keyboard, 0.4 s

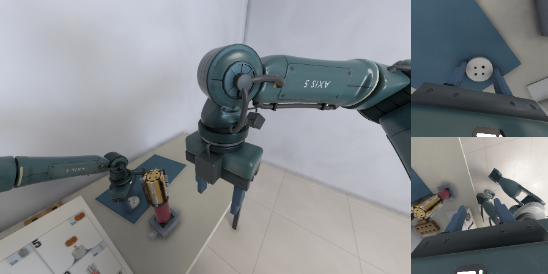R 23 226 174, -1 100 0, 80 1 -60, 64. L -307 513 364, 1 100 0, 13 0 -99, 57. Base. Head -9 29. Camera 530, 0 49 87, 100 0 0

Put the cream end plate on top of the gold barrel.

L> d8 r32 s1 e1 x4
